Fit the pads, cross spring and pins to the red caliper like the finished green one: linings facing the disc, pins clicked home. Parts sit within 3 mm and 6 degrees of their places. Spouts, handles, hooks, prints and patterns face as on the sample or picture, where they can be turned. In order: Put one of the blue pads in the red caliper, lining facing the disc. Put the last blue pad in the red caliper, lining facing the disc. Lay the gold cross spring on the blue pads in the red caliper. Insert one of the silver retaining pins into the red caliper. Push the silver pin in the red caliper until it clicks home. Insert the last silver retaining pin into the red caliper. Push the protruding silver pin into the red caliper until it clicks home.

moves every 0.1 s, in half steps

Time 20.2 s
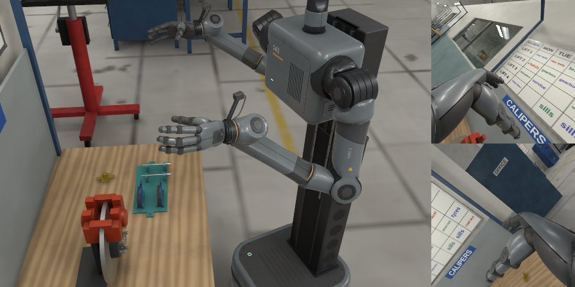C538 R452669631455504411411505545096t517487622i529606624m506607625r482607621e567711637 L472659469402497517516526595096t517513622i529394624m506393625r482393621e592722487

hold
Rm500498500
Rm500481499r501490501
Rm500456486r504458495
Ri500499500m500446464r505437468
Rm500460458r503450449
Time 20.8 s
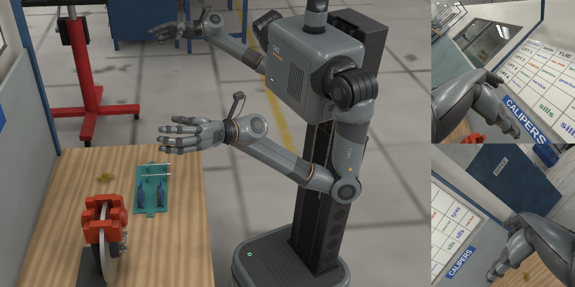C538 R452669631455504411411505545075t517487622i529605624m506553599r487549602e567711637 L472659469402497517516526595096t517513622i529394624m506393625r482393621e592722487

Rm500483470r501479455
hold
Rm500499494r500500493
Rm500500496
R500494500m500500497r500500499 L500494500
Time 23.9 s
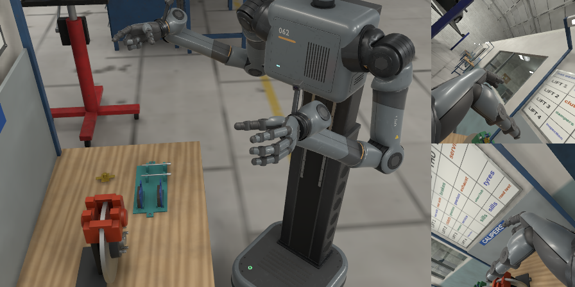C538 R434649570496504400400505504071t517487622i529605624m506544575r487540567e537691623 L520639431403497475475526593096t517513622i529394623m506393625r482393621e622702497

B500500546
R501500502 B500500533
L498500501 B500500518
R499500504
R498500506 L495498503
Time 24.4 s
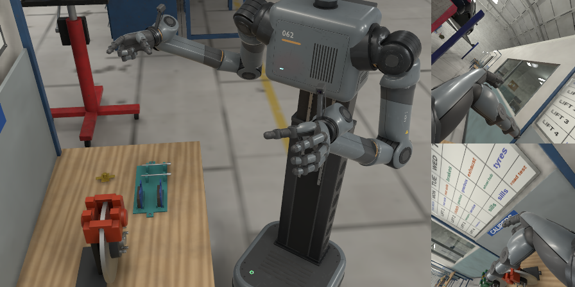C538 R434649554507504400400505494071t517487622i529605624m506544575r487540567e531691618 L534639425406497465465526590096t517513622i529394623m506393625r482393621e629702502

L498498501
L500500500
hold
hold
hold
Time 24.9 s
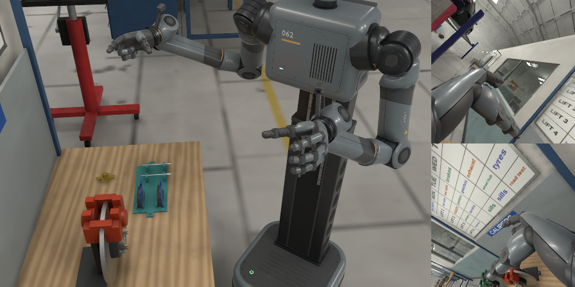C538 R434649555506504400400505494071t517487622i529605624m506544575r487540567e531691618 L533639426406497465466526590096t517513622i529394623m506393625r482393621e628702502

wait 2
R501496498497500497500
R500488494492500493500e498496506
R501480490485498487500e497492511
R500474485477498480500e495490515
R501470482471498472500e495490517
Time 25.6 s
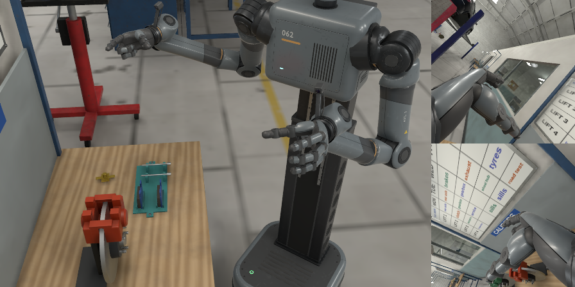C538 R434645553507492401401514492071t517487622i529605624m506544575r487540567e530690620 L533639426406497465466526590096t517513622i529394623m506393625r482393621e628702502

R500466479464496466500e494486521
R498464479460494459500e491482524
R496466478456492451500e490480526
R496470478450492443500e491476529
R492476477446492436500e491474531
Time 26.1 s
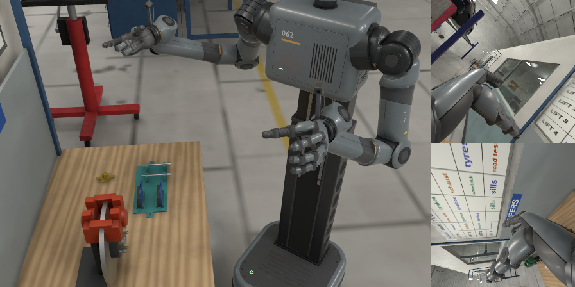C538 R433634548500453412416548474071t517487622i529605624m506544575r487540567e527685627 L533639426406497465465526590096t517513622i529394623m506393625r482393621e628702502

R490486478447490427500e489472530
R488498478445490420500e487468529
R484514476445490414500e486466531
R482530478444492410500
R483548480446494404500
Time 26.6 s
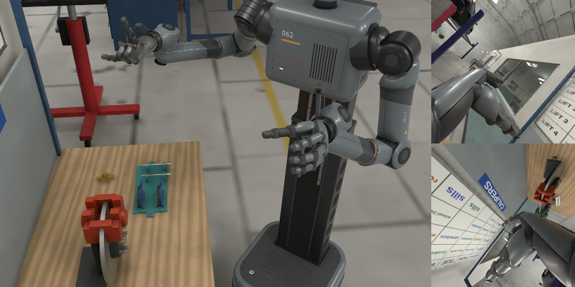C538 R428635542458430443469570436071t517487622i529605624m506544575r487540567e524676635 L533639426406497465465526590096t517513622i529394623m506393625r482393621e628702502

R487562481448496403500
R493576483451500401500
R500588485454504402500
R508594488460508406500
R515598492463512409500e483460520
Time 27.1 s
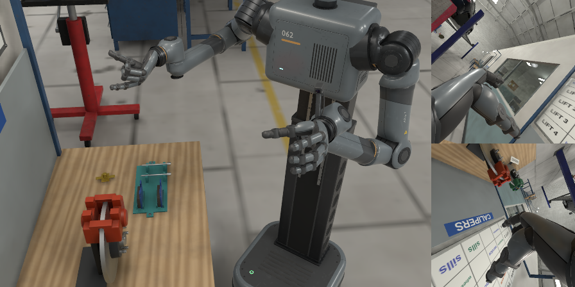C538 R425655539411467467518541411071t517487622i529605624m506544575r487540567e520666642 L533639426406497465465526590096t517513622i529394623m506393625r482393621e628702502

R520598496467516415500e483460520
R525596499472518420500e485464516
R530586503475520430500e488468513
R534576506481520440500e488472511
R531564507486518450500e489476509
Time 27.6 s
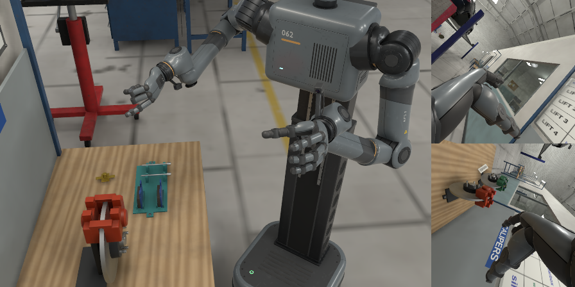C538 R432685540408535484516497401071t517487622i529605624m506544575r487540567e517658645 L533639426406497465465526590096t517513622i529394623m506393625r482393621e628702502

R527552506490516457500e489480507
R522538505493512469500e493484504
R513526504496508480500e494488505
R508514502497504491500e497494503
Re499498502
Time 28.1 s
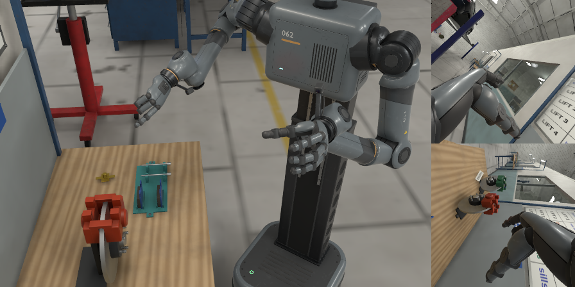C538 R438695541419557490504488401071t517487622i529605624m506544575r487540567e516655647 L533639426406497465465526590096t517513622i529394623m506393625r482393621e628702502

hold
hold
hold
R498518499501500496500t500505501i499493501
R499540498502500492500
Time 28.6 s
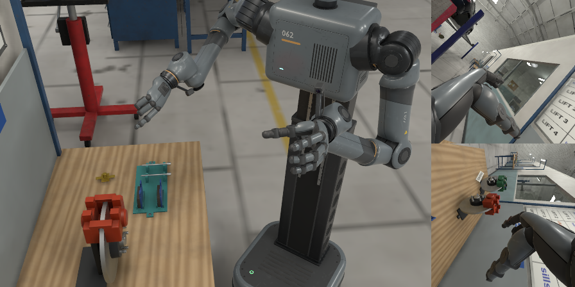C538 R437698541420559491503488401066t517490623i529600624m506544575r487540567e515655646 L533639426406497465465526590096t517513622i529394623m506393625r482393621e628702502

R497568495502500486500t500504501
R495592494503500482500t500504501
R495602494502500480500
R496604493502500480500
R498604493504500480500
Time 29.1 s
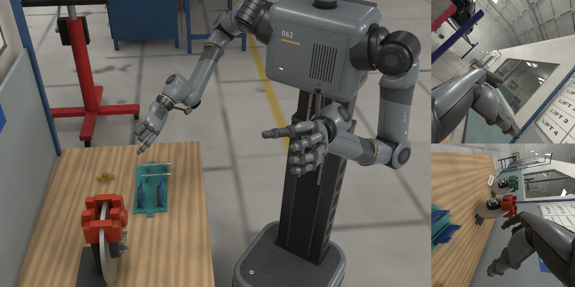C538 R437724539431572492501490400060t517495624i528598625m506544575r487540567e510663641 L533639426406497465466526590096t517513622i529394623m506393625r482393621e628702502

R498604493505502478500
R494602492503502478500
R493600488502500480500
R492592479502500480500
R492578470503500482500
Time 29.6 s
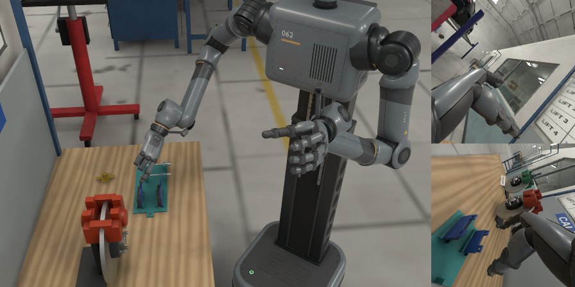C538 R436751535446584495499493400060t517495624i528598625m506544575r487540567e501672632 L533639426406497465465526590096t517513622i529394623m506393625r482393621e628702502

R494552473502500488500
R497530482500500492500
R500514492
hold
hold
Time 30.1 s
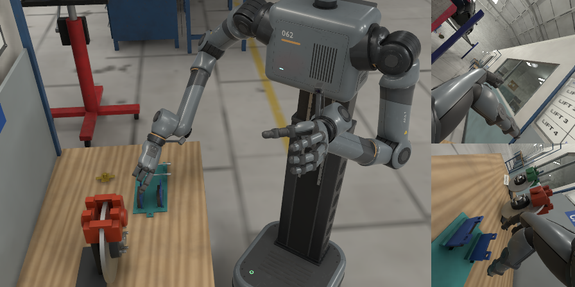C538 R435758532450586495499494400060t517495624i528598625m506544575r487540567e496675626 L533639426406497465465526590096t517513622i529394623m506393625r482393621e628702502

hold
R495508496
R492518493
R492526493
R490528497
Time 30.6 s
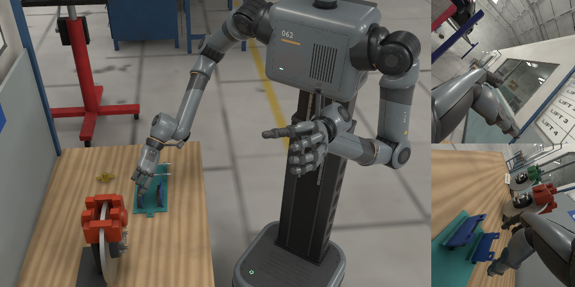C538 R434762531450586495499494400060t517495624i528598625m506544575r487540567e496678624 L533639426406497465465526590096t517513622i529394623m506393625r482393621e628702502

R492522498
R494518498
hold
hold
R500500500
Rt500504500i500493501
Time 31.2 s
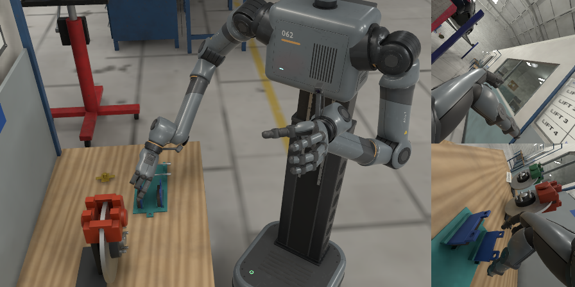C538 R433765530450586495499494400059t517495624i528598625m506544575r487540567e496680621 L533639426406497465465526590096t517513622i529394623m506393625r482393621e628702502

hold
Rt500504500
Rt500504500i500497500
Ri500497500
Rt500503500
Rt500503500i500497500
Rt500503500
Rt500503500i500497500
Rt500498500i500497500
Rt500502500i500498500m500500499r500500499
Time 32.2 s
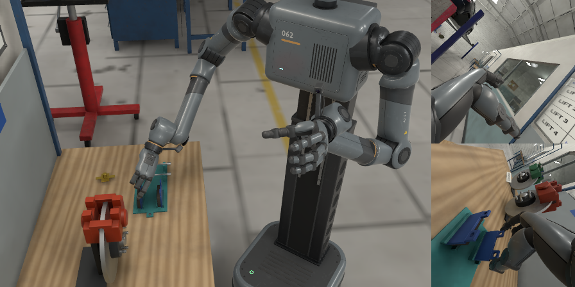C538 R433765530450586495499494400046t517502624i527587625m506544575r487540567e496680621 L533639426406497465465526590096t517513622i529394623m506393625r482393621e628702502

Rt500508500i500494500m500500497r500500497
Rt500513500i499490500
Rm500500497r500500497
Rt500512500i499489499m500500497r500500497
Rt501512500i499489499m500500497r500500497
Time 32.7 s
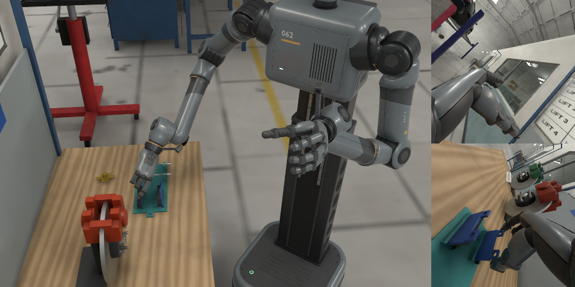C538 R433765530450586495499494400043t517505624i527585625m506544570r487540562e496680621 L533639426406497465465526590096t517513622i529394623m506393625r482393621e628702502

Rm500500497r500500497
Rm500500497r500500497
hold
Rt500501500i500500501
Rt500492500i501507501m500500502r500500502
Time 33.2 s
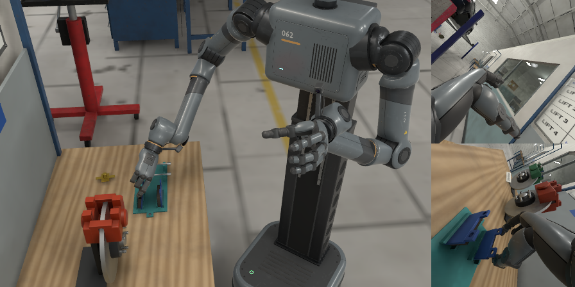C538 R432765530450586495499494400032t516513624i526579625m506544567r487540559e496680621 L533639426406497465465526590096t517513622i529394623m506393625r482393621e628702502

Rt500490500i501508500m500500502r500500502
Rt501492500i501506500
Rt500495500i500505500
Rt500496500i500504500
Rt500496500i501506500m500500502r500500502
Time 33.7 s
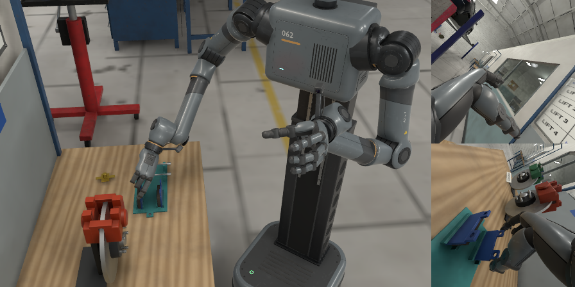C538 R433765530450586495499494400047t517502624i527588625m506544569r487540561e496680621 L533639426406497465465526590096t517513622i529394623m506393625r482393621e628702502

Rm500500504r500500504
R502500501m500500504r500500504
R506500502m500500503r500500503
Rt500503500i500497500m500500502r500500502
hold
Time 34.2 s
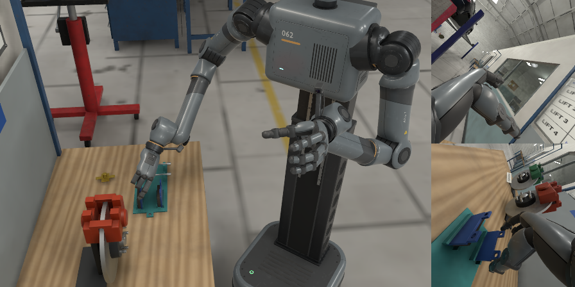C538 R433765531450586495499494400049t517501624i528591625m506544574r487540566e497680622 L533639426406497465465526590096t517513622i529394623m506393625r482393621e628702502

Rt500503500m500500501
Rt500503500i500497500
hold
Rt500503500i500497500
Rt500499500i500501500
Rt500503500i500497500m500500499r500500499
Rt500508500i499492500m500500497r500500497
Rt500511500i499489500
Rm500500497r500500497
Rt501511500i499489500m500500497r500500497
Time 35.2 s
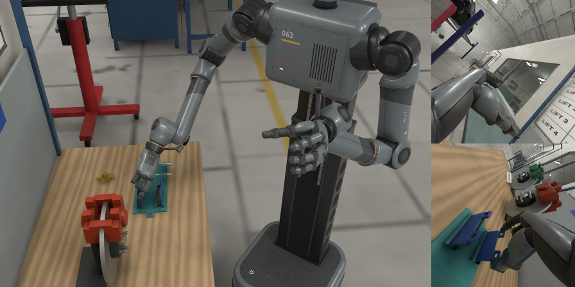C538 R433765531450586495499494400043t516506624i527587625m506544571r487540563e497680622 L533639426406497465465526590096t517513622i529394623m506393625r482393621e628702502

Rm500500497r500500497
Rm500500497r500500497
Rm500500497r500500497
R502490501t502515500i499486499m500500497
R502474501m500500497r500501498
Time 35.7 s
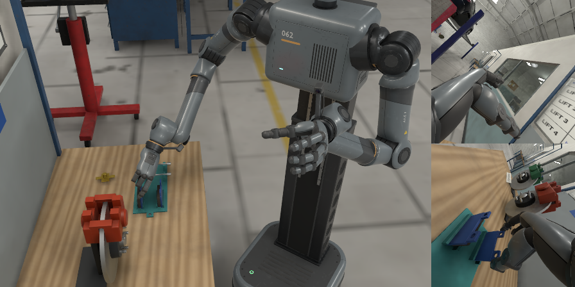C538 R434765531450586495499494400043t516506624i527587625m506544567r487540559e497680622 L533639426406497465465526590096t517513622i529394623m506393625r482393621e628702502

R500452494t502516500i499485499m500500497
R500434487m500501498r500501499
R497420474
R494414458t501516499r500501499
R493412448
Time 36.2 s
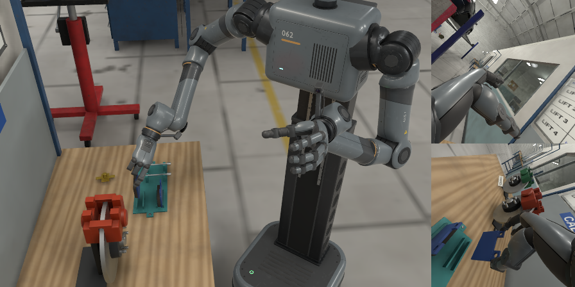C538 R432745524450586495499494400043t516506624i527586625m506545564r487542557e489670625 L533639426406497465465526590096t517513622i529394623m506393625r482393621e628702502

R494410446
R493410448
R493408448
R495408446e447448474
R495410446e451448470
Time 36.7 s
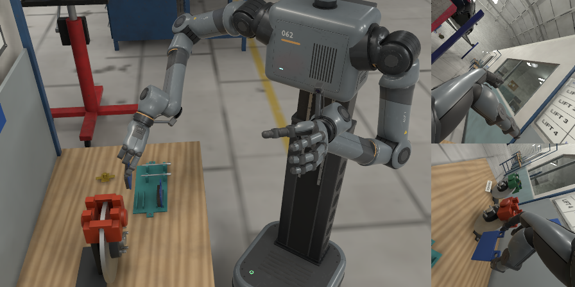C538 R431723511450586495499494400043t516506624i527586625m506545564r486542556e475658620 L533639426406497465465526590096t517513622i529394623m506393625r482393621e628702502

R492412445e456456466
R491414441
R493422435
R491432428
R488446423
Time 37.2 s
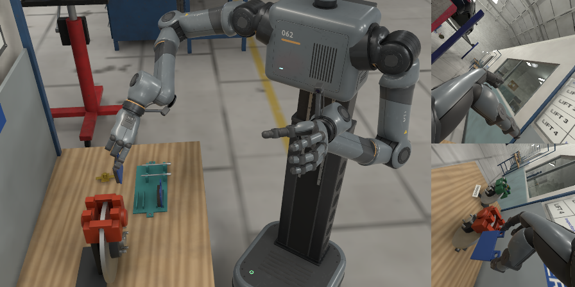C538 R428702494450587496499494400043t516506624i527586625m506545564r486542556e464650608 L533639426406497465465526590096t517513622i529394623m506393625r482393621e628702502

R488462421
R489476419
R489486419
R490492417498500499500
R491498420
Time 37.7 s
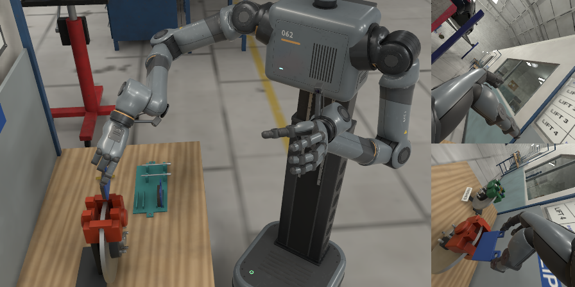C538 R425696469451587495499494400043t516506624i527586625m506545564r486542556e459657586 L533639426406497465465526590096t517513622i529394623m506393625r482393621e628702502

R493500435
R495500455t503515500r500501500
R499498477
hold
hold
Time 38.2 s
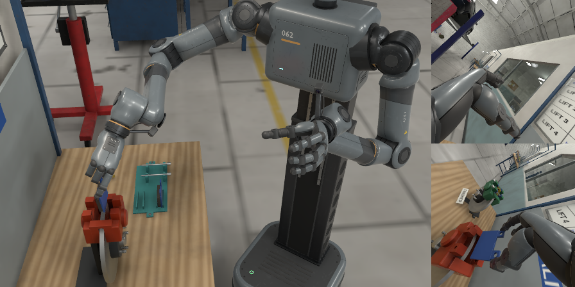C538 R424697460451587495499494400044t517506624i527586625m506545564r486543556e460660575 L533639426406497465465526590096t517513622i529394623m506393625r482393621e628702502

hold
R500498500
R502500499
R506502502
R509504505502502501500
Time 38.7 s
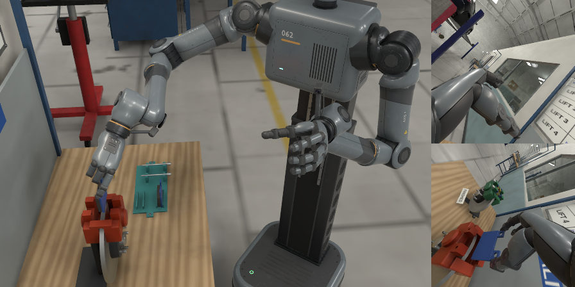C538 R424697461450587495499494400044t517506624i527586625m506545564r486543556e460660576 L533639426406497465466526590096t517513622i529394623m506393625r482393621e628702502

R508504507
R509506505
R508508502
R506508500t501516499
R504508501
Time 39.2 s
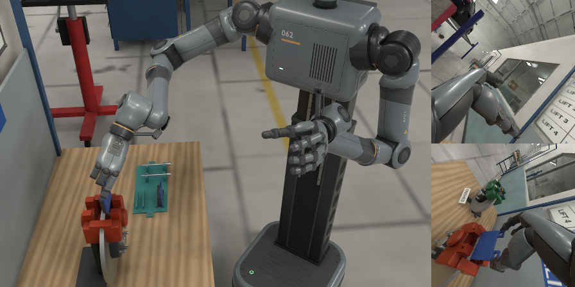C538 R426700461450587496498495400043t517506624i527586625m506545564r486543556e460662576 L533639426406497465466526590096t517513622i529394623m506393625r482393621e628702502

R506508502
R508506502
R510506501
R510506501
R508506500
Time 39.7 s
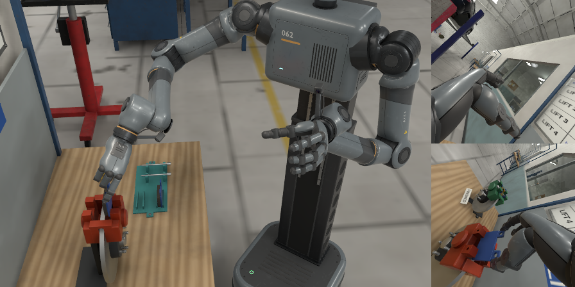C538 R428702462450587496498495400043t517506624i527586625m506545564r486543556e461663576 L533639426406497465466526590096t517513622i529394623m506393625r482393621e628702502

R508506500
R506508502
R504508501
R502508501
R502510501
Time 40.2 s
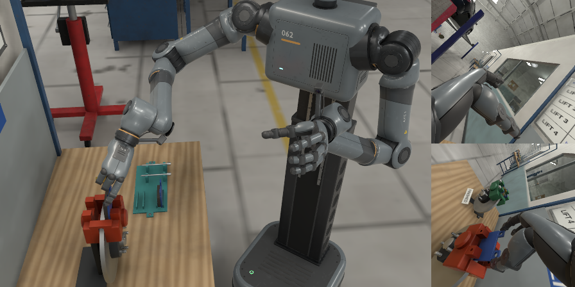C538 R429705462450587496498495400043t517506624i527587625m506545564r486543556e462664577 L533639426406497465465526590096t517513622i529394623m506393625r482393621e628702502

R501512502
R501510502
hold
hold
hold
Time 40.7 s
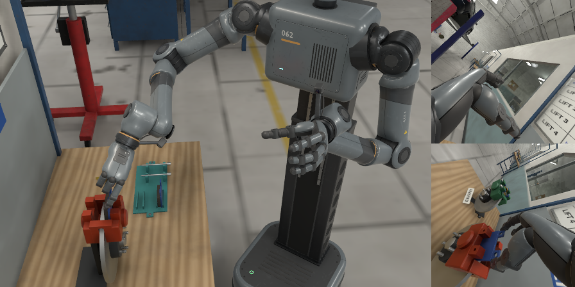C538 R429707462450587496498494400043t517506624i527587625m506545564r486543556e462665577 L533639426406497465465526590096t517513622i529394623m506393625r482393621e628702502

R499510502
R498522501t500515500
R498530501
R499532502
R502528501
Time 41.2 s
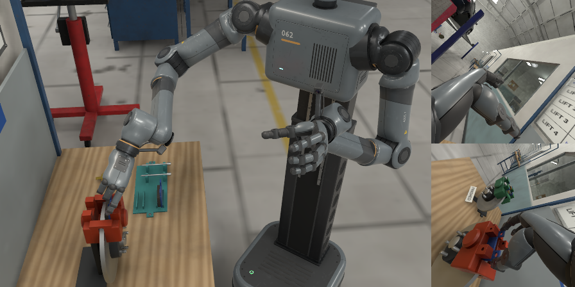C538 R428714462450587496498495400043t516507624i527587625m506545564r486543556e464668576 L533639426406497465465526590096t517513622i529394623m506393625r482393621e628702502

R500520500
R501516502
R501516502t502511500i499488500
Rt501503500i500496500
Rt500499500i500501500
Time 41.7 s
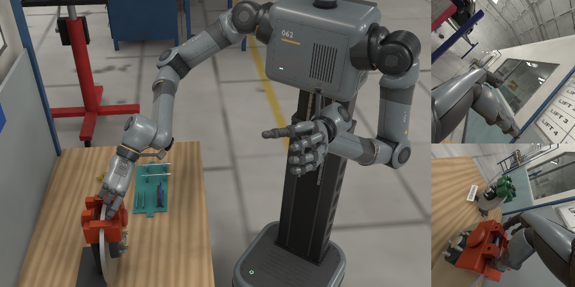C538 R428717462450587496498494400044t516506624i527588625m506545564r486543556e465670576 L533639426406497465466526590096t517513622i529394623m506393625r482393621e628702502

Rt500499500i500501500
R502502501t500498500i500501500
Rt500497500i500501500
Rt500494500i501505500m500500502r500499502
Rt500492500i501509500m500499505r500499505
Rt501493500i501509500m500498507r500499505
Ri501506500m500499507r500499505
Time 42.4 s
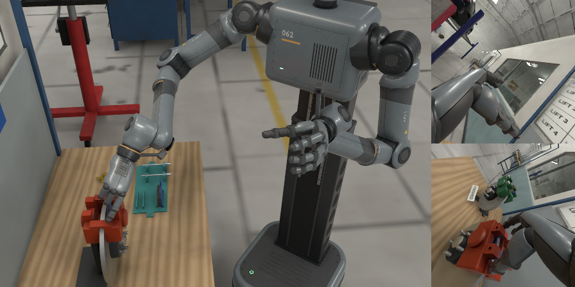C538 R428718462450587496498495400058t516497624i528599625m506544569r487542561e465670576 L533639426406497465466526590096t517513622i529394623m506393625r482393621e628702502

R500496500m500500506r500499505
R502480499r500499505
R504462501500498500500t500506501i499493501m500500501r500499502
R508448509504494499500t500513502i499486503m500500497r500500497
R511442518509486499500t500498499i500499499m500500501r500500501
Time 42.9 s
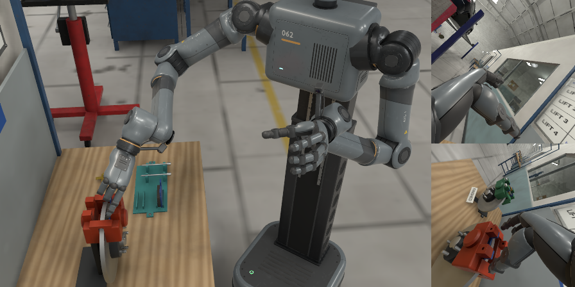C538 R429711463450587496500496400051t517501625i528594627m506544573r487541565e463666577 L533639426406497465465526590096t517513622i529394623m506393625r482393621e628702502

R517458532517472499500t500500499i500501500m500500501r500500501
R521480546523460499500t500492499i501507498m500500502r500500502
R521492554525456499500i500503499
R521496554526454497500i500501499
R522500553526452497500
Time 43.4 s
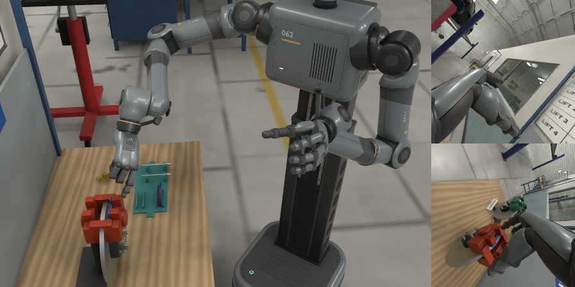C538 R434705473451587496530513406059t517495624i528597625m506544575r487541566e457651586 L533639426406497465466526590096t517513622i529394623m506393625r482393621e628702502

R522504551526454497500
R520510550528454498500
R519512548526454497500
R520516546525454499500
R518524545525454499500
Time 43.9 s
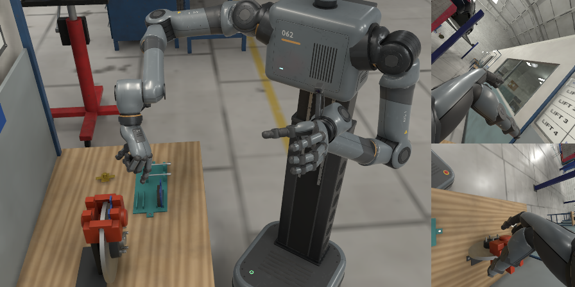C538 R440707488453588496570534437059t517495624i528597625m506544575r487541566e456642590 L533639426406497465465526590096t517513622i529394623m506393625r482393621e628702502

R516528543526454497500
R515532540526454497500
R516538538525454499500
R516542538523454499500
R514540536523454499500
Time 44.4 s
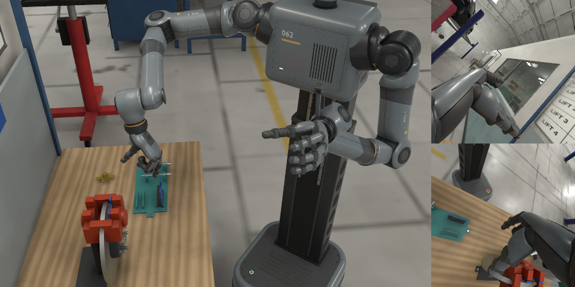C538 R444717499456590496588543481059t517495624i528597625m506544575r487541566e455643587 L533639426406497465465526590096t517513622i529394623m506393625r482393621e628702502

R514542536525454499500e498510479
R514542536523454499500
R514542536523454499500
R514542536523452501500
R514542536523452501500
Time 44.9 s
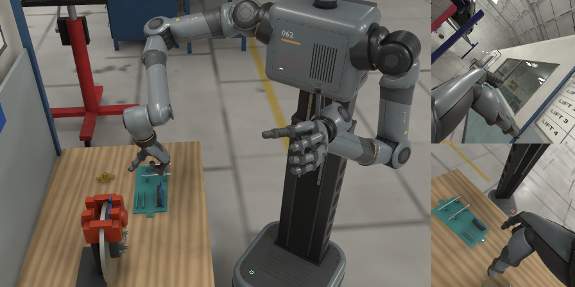C538 R448728509458590496586542531059t517495624i528597625m506544575r487541566e455647583 L533639426406497465465526590096t517513622i529394623m506393625r482393621e628702502

R516542538523454499500
R516542538523454499500
R516542536521454500500
R514542536521454500500
R514542536521454500500
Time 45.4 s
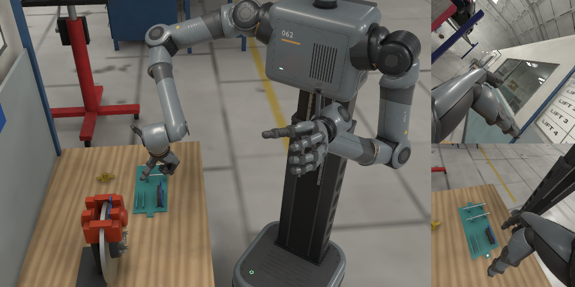C538 R452739518460591496565532568059t517495624i528597625m506544575r487541566e456652579 L533639426406497465465526590096t517513622i529394623m506393625r482393621e628702502

R514542536521452500500
R517542534521452500500
R515542534521452500500
R515544534521452500500
R513544533521456500500
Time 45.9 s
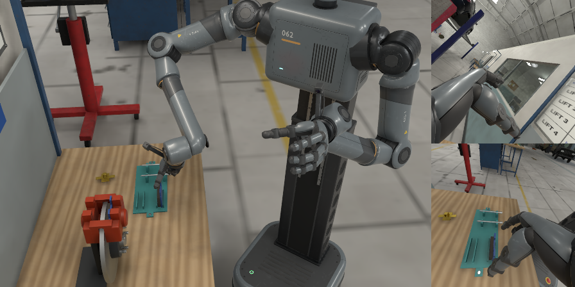C538 R456752529462592496522514596059t517495624i528597625m506544575r487541566e458657577 L533639426406497465465526590096t517513622i529394623m506393625r482393621e628702502

R511536526517462499500
R507526517511472499500
R504514507504486499500
R501504502502496501500
hold
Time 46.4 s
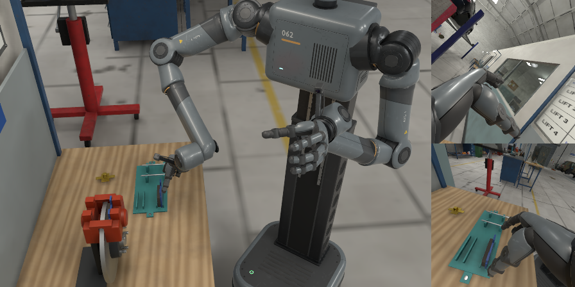C538 R458758533463593496501504600059t517495624i528597625m506544575r487541566e460660576 L533639426406497465465526590096t517513622i529394623m506393625r482393621e628702502

R500500500
R500502500
R498512501
R493522502500498500500
R487526502
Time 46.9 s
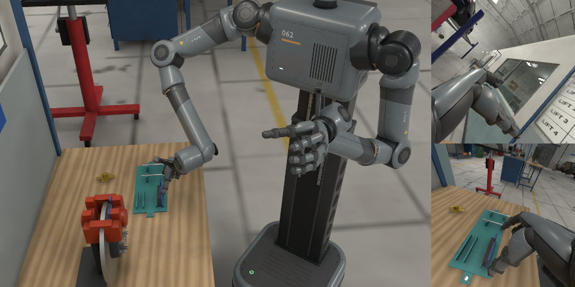C538 R457761533463593496501504600059t517495624i528597625m506544575r487541566e460662575 L533639426406497465465526590096t517513622i529394623m506393625r482393621e628702502

R485526502
R485524500
R490518499
R494508500
R498502501
